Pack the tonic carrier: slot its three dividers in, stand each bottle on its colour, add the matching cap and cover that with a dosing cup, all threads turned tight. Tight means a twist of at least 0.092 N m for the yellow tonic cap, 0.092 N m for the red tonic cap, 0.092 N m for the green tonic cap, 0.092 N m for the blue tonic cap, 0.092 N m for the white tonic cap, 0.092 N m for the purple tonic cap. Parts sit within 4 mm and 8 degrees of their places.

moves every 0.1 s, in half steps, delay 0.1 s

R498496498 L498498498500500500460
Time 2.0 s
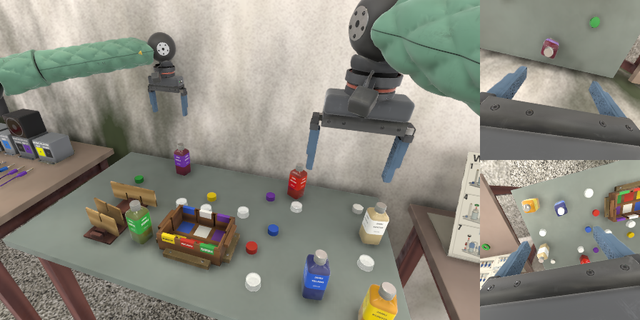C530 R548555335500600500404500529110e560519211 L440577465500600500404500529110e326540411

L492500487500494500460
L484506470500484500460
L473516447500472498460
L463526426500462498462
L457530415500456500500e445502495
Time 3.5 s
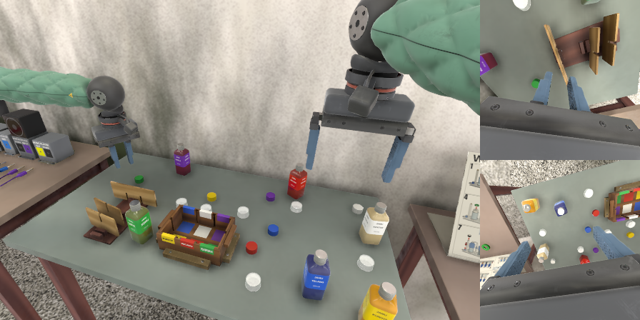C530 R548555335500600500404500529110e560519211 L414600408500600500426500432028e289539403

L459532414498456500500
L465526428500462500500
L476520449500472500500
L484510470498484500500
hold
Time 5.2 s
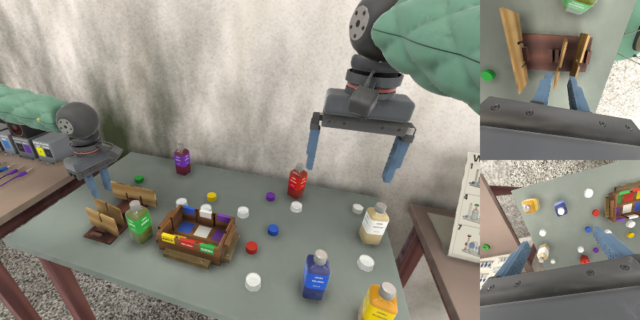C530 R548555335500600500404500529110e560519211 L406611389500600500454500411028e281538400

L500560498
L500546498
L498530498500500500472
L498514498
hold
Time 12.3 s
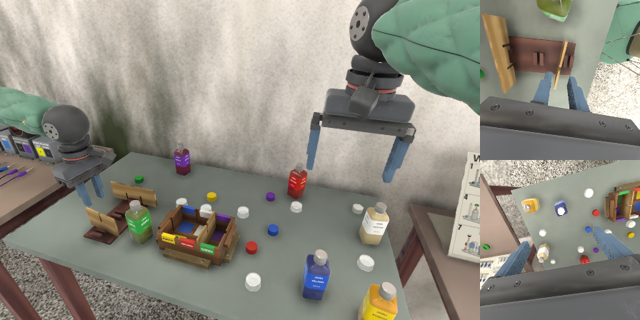C530 R548555335500600500404500529110e560519211 L406608379500600501458501409028e283535399

L498526500e511510509
L498554500e514522514
L498564500e516532518
L498558500e514534518
L498544498500500500500e514524514
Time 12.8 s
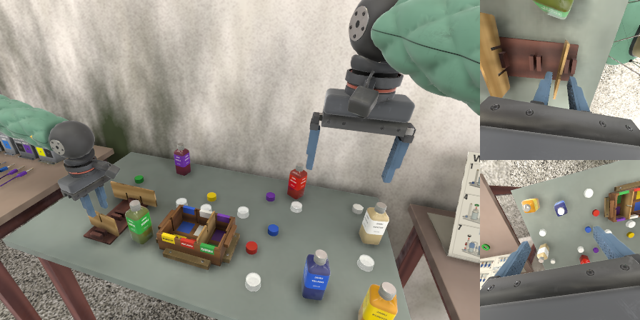C530 R548555336500600500404500529110e560519211 L406619379500600500458501409028e284538401

L498530496500500500472
L498514498
hold
hold
hold
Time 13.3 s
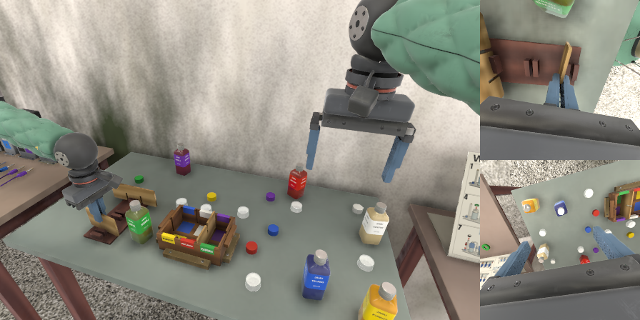C530 R548555335500600500404500529110e560519211 L406625379500600501458501409004e285542403

hold
L498494498
L498474498
L498448498
L502420498500502500500e498466486
L508400497500506500500e502456484
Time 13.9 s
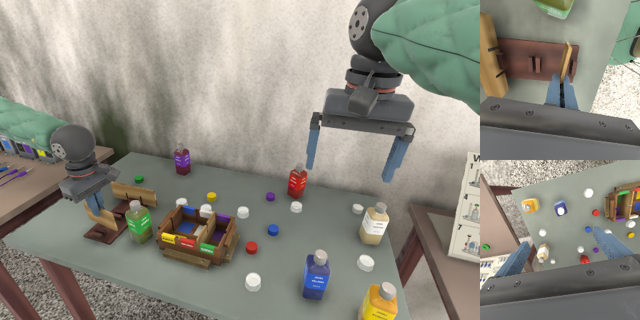C530 R548555335500600500404500529110e560519211 L406617379500600501457501410004e284540402

L522398497500516500500e519458490
L538408495500526500500e538466499
L556426495500538500500e562478511
L574442493500550500500e583484518
L590470491500560500500e602498528
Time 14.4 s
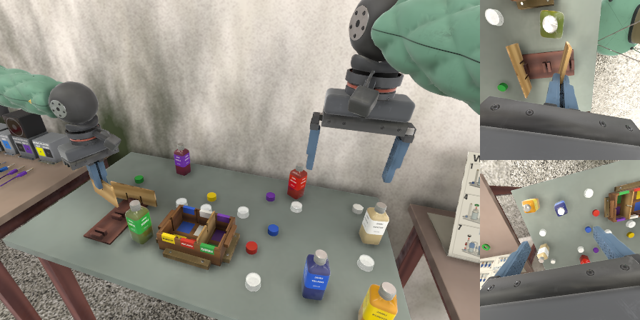C530 R548555335500600500404500529110e560519211 L417594378500600500437500423004e291529399

L601490490500568500500e617514534
L607500489500574500500e623524533
L606506491500572500500e620528528
L598524492500566498500e612538525
L594544491500564498500e608546523
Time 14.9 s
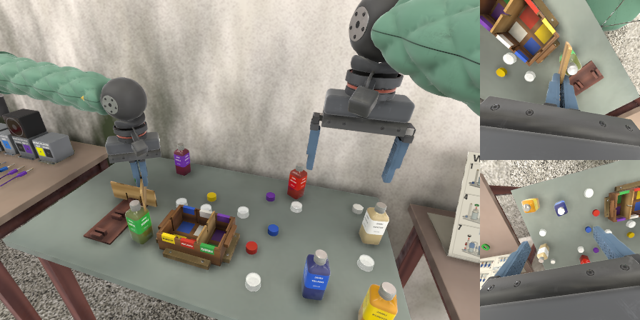C530 R548555336500600500404500529110e560519211 L445593376499600500403499476004e320531406

L588552491502560498500
L582552492502556498500
L566542492500546498500
L546528494500532500500
L522512497502518500500
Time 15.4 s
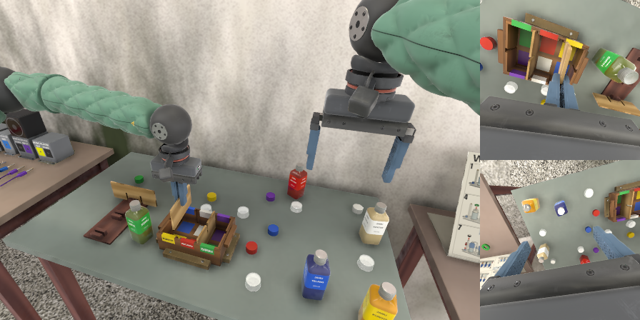C530 R548555336500600500404500529110e560519211 L467606374500600500403500525004e345543411

hold
L498496498500500498500
hold
R498500498500498500460 L498500498
R496514498500490500460 L498514498
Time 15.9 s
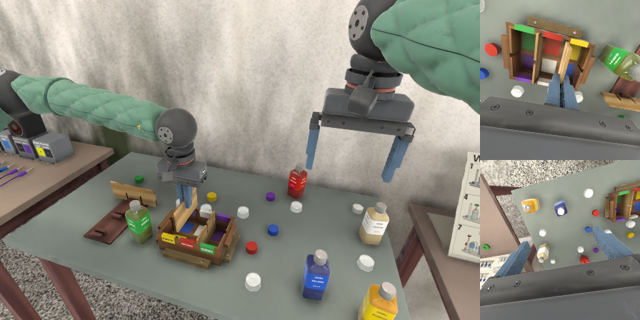C530 R548555335500600500404500529110e560519211 L469607374500600500405500530004e348544411

R494534499500484500460 L498528498
R494566499500486500460 L498536500
R494592499500492500460 L498538500
R496604498500494500500 L498542498e513524505
R496608497500494500500 L498546498e513524505
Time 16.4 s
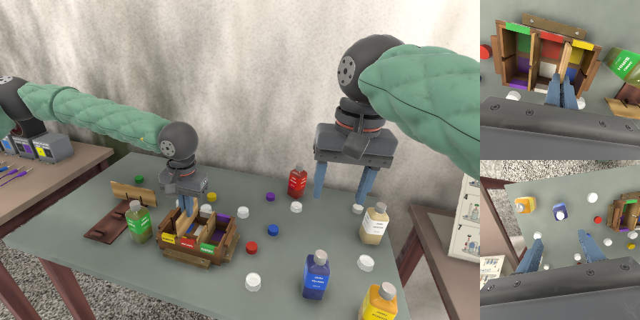C530 R547572336500600500402500519051e565527211 L469616374500600500405500530004e349549412

R496604497502494500500 L498538498
R494600497 L498528498
R496578498500496498500 L498514498
R498550498 L498504498500500500516
R496524497500498500500 L496500498
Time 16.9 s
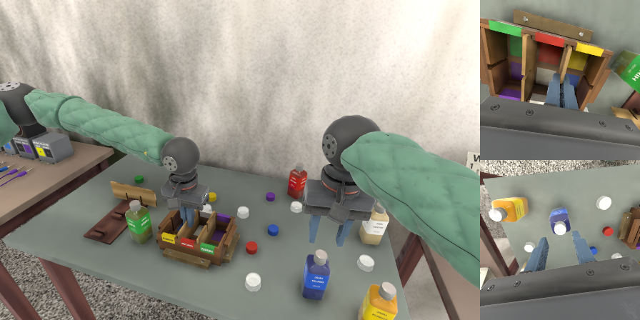C530 R547597335500600500401500515043e571543212 L469624374500600500405500530004e350553413

hold
R498496498
L498494498
L498476500
L498456500500500500508
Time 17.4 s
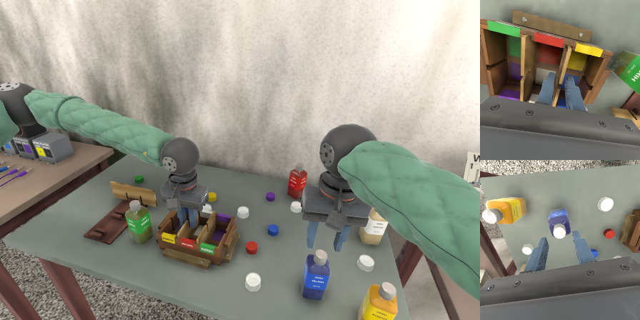C530 R546599335500600500401500514043e572545212 L469624374500600500405500530020e350553413

L490436503500494500500
L479430511500482500500
L459444529500462500500e457466495
L437464546500442500500
L422480554500430500500
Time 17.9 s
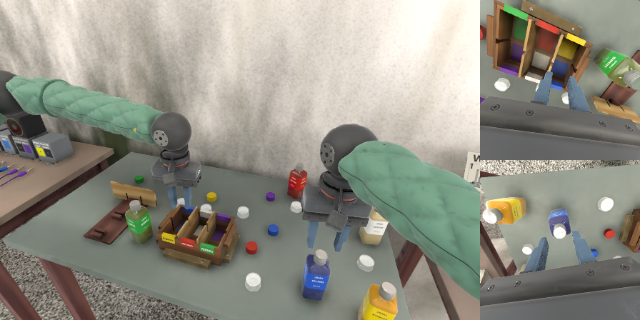C530 R546599335500600500401500514043e572545212 L463610379500600500400500509028e343545412

L418484558500426500500
L417484561500422500500e414482492
L416482559500422500500e416480488
L416482559500422500500e418484486
L417484561500422500500
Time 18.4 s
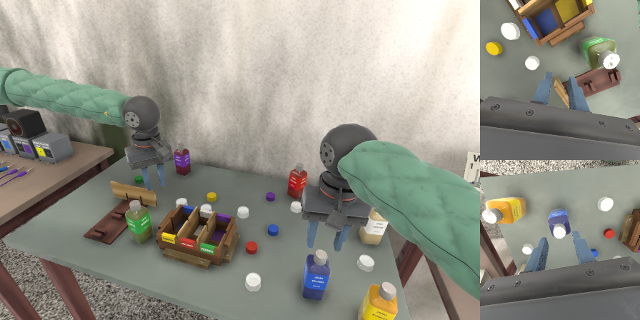C530 R546599335500600500401500514043e572545212 L441606395500600500418500442028e318539410

L420486558500426500500
L426484553500430500500
L444488539500448502500e456492487
L459490527502464502500e472490489
L479494513502482500500
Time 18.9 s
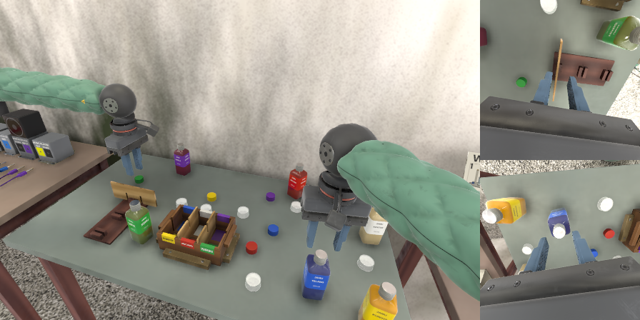C530 R546599336500600500401500514043e572546212 L423603408500600500465500406028e298536405

L492498503500494500500
hold
hold
hold
hold
R497494494
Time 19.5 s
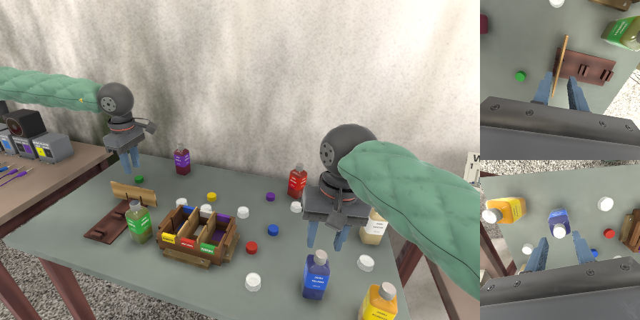C530 R546599336500600500401500514043e572545212 L421603410500600500470500405028e295536404

R497492494
hold
R498496496
hold
hold
L490520499
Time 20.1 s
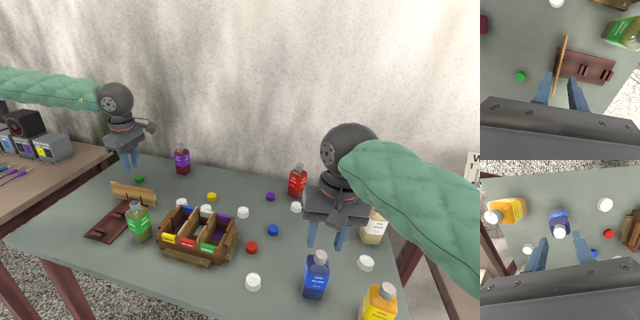C530 R546599335500600500401500514043e572546211 L421603409500600500470500405028e295536404

L482544502
L477562507
L477566507e493534511
L484560502
L492550499
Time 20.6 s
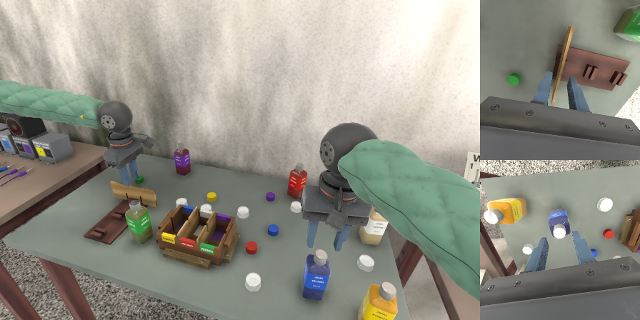C530 R546599335500600500401500514043e572545211 L417617411500600500470500405028e292542405

L498536500
L498524500
L498512498
hold
hold
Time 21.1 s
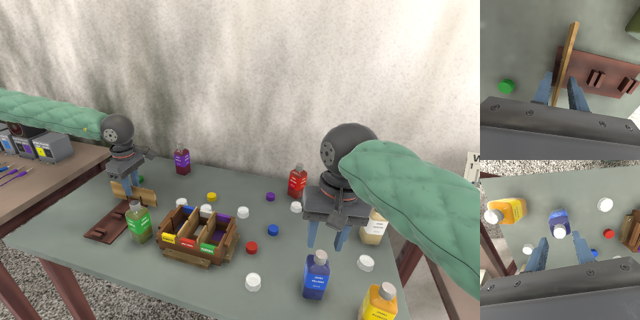C530 R546599335500600500401500514043e572546211 L417625411500600500470500405028e292546407

L498496498500500500472
hold
hold
hold
hold
hold
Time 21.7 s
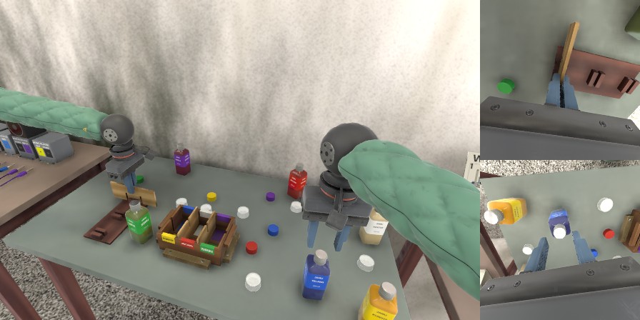C530 R546599335500600500401500514043e572546211 L417624411500600500470500405003e292546407

L498494500
L498478500
L498458498
L505438491e509470493
L518432484
L543446471
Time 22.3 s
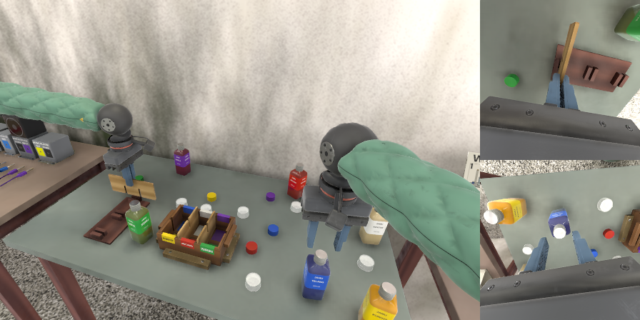C530 R546599335500600500401500514043e572546211 L418615410500600500470500405003e292542405

L563466456
L574480449e584478512
L580482444e592480511
L582482442e596482508
R496496497 L582484442e597484506
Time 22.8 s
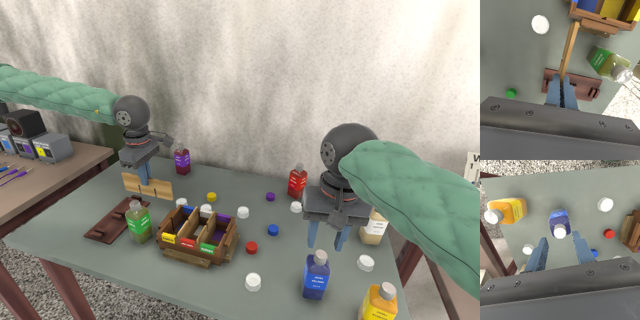C530 R546599335500600500401500514043e572546211 L437607398500600500470500405003e309535407

L580486442e597488502
L582488442e601490500
L584490441e600494498
L582492442e600498496
L578494444e596498492
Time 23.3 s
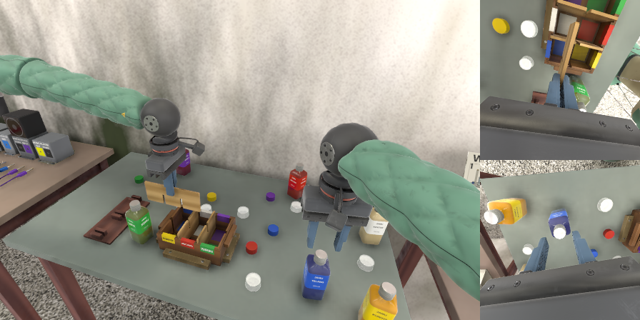C530 R546599335500600500401500514043e572545211 L460605382500600500470500405003e334529406

L570492449e587498489
L554492461e571500489
L537496471
L516496486
hold
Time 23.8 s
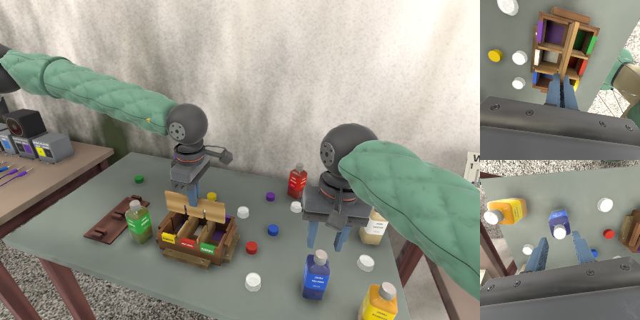C530 R546599335500600500401500514043e572545211 L475604372500600500470500405003e354528404

hold
L498498498
L500500498
L498512498
R498500498 L498526498
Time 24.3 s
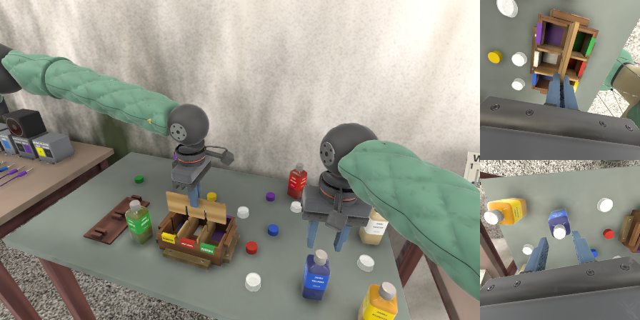C530 R546599335500600500401500514043e572545211 L475604372500600500470500405003e355528403

R498514500 L498532500
R500528500 L498530500
R500534498 L498536498
R498532498 L498542496
R498524498 L498546498
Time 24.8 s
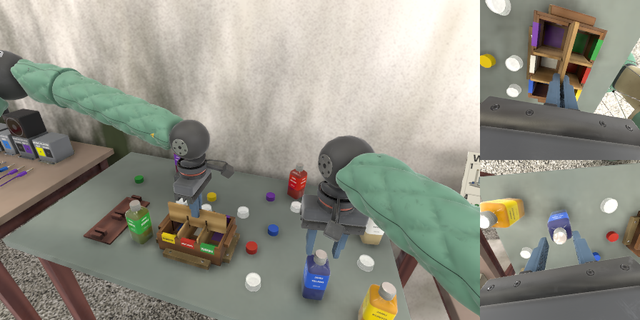C530 R546605335500600500401500514043e573548212 L475614372500600500470500405003e356532405

R498516498502500498473 L498542500
R498506496 L498532500e515518504
R498498496500500500500 L496522498
R498496496 L496512498
L498506498500500500517
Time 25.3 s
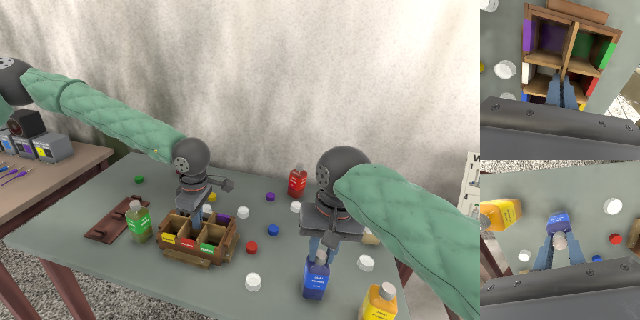C530 R546609335500600500401500514024e573550212 L475624372500600500470500405003e358536407

hold
R498496498
hold
L498492498
L498472498
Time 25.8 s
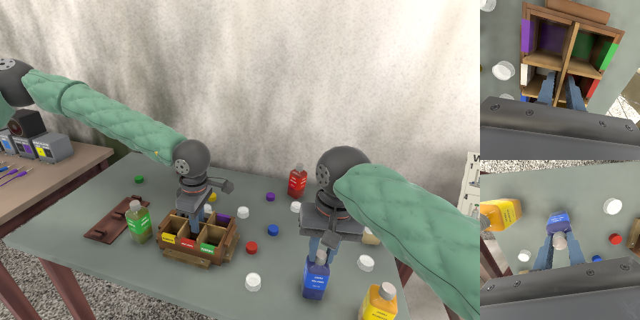C530 R546609335500600500401500514024e574550212 L475625372500600500470500405020e358537407

R498492498 L496450502500500498522
R496474498 L494434513500508498500
R488454501 L488428530500518500500
R469450514500502500500 L480446553500530500500
R449452526 L473470576500542500500
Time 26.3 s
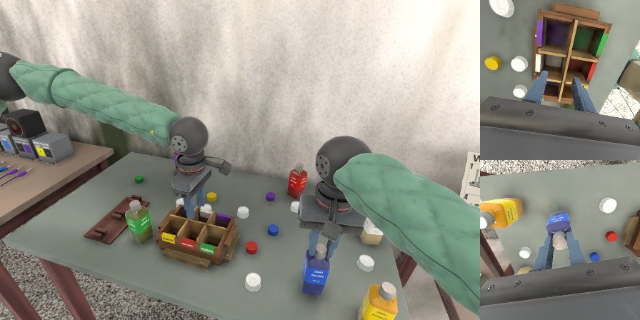C530 R545603336500600500401500514024e573547212 L474611377500600500462500408042e354533406

R428460541500504500500 L467484593500552500500e462534519
R415464549500506500500 L464484601500558500500e462532517
R407468550500506500500 L464484601502560500500e466534516
R405468550502504500500 L466484603502560500500e469534514
R406468552502504500500 L466484603502560500500
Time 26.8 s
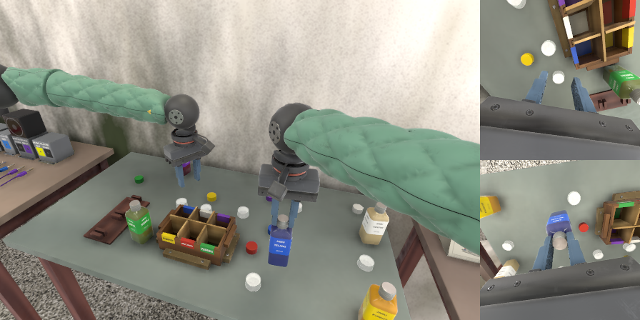C530 R524594348501600499402501519024e566522228 L465606403500600500421500438042e340540410

R406468552502506502500 L466484603500560500500
R406472552502506502500 L464482605500560500500
R408476552500506502500 L463484607502562500500
R408482552500506500500 L464484605502562500500e491524507
R404488554500506500500e465466607 L466482605502562500500
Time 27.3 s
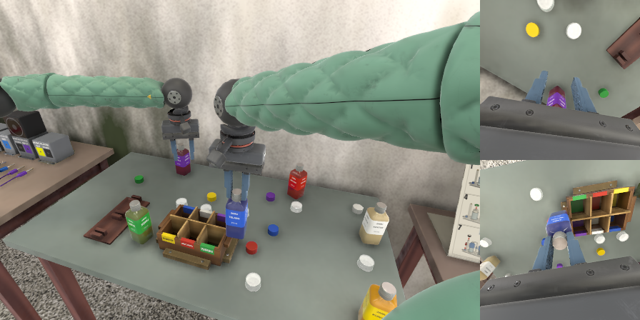C530 R500588362500600500403500523024e553501250 L456603431500600500401500490042e331548413

R402492554502506500500e492508616 L466482603502560500500
R404494554e504532618 L468486599502558500500
R408494554500506502500e494526614 L473488578502548500500
R408494552500506502500e490530616 L477488557502536500500
R420492542502504500500e496536601 L486490532502520500500
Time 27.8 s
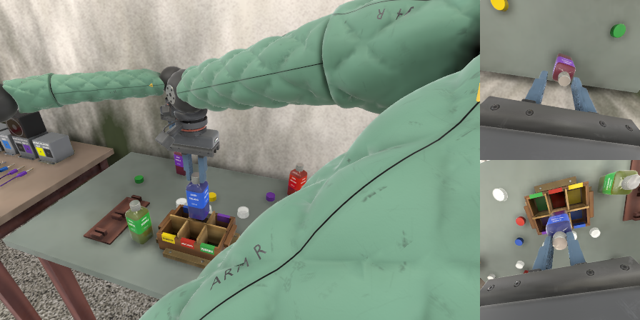C530 R474587377500600499404501528024e548499276 L448600457500600500408500539042e329551414

R445492529502504500500e495526573
R469494514 L500496498
L500496496500500500500
hold
R498496500
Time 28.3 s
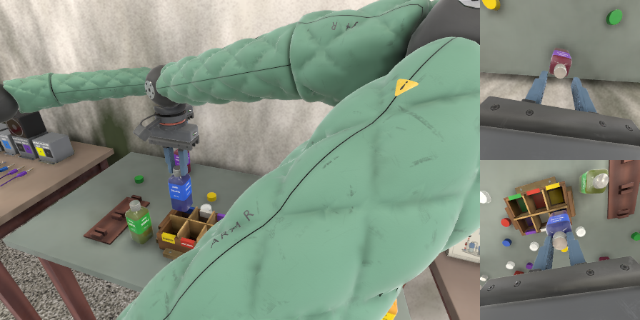C530 R464587382500600500405500530024e546502290 L448599459500600500410500544042e329552414

hold
hold
hold
R498496500
hold
hold
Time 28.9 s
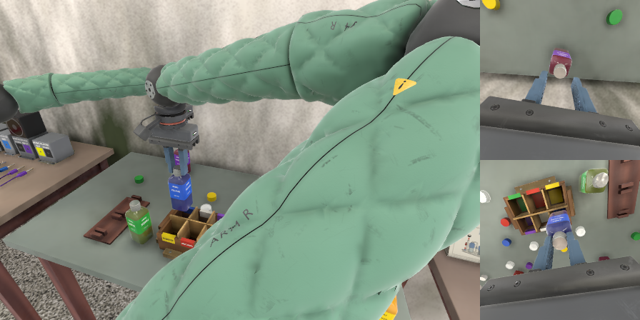C530 R464587383500600500405500530024e546502291 L447599459500600500410500544042e329552414

R500516498
R500536498
R500550498
R498552500
R496554498e504528536
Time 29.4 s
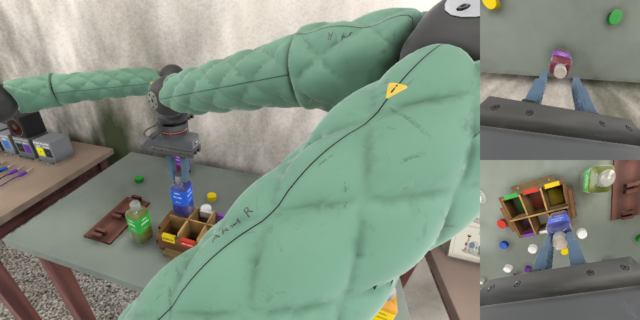C530 R464594383500600500405500530024e546504293 L447599459500600500410500544042e329552414

R498552496 L496496498
R500542498
R498526498
R496512498
R498504498500500500513
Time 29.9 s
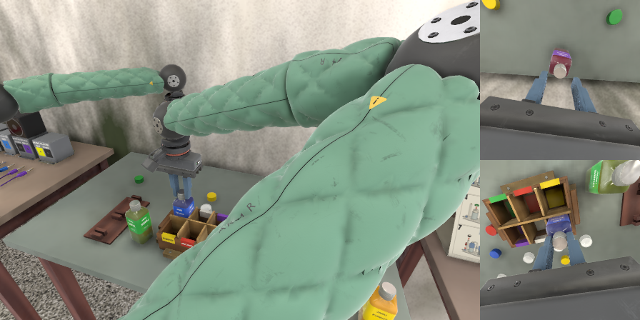C530 R464607383500600500405500530024e547508298 L447599460500600500410500544042e329552414

hold
hold
hold
R498492498
R496474498
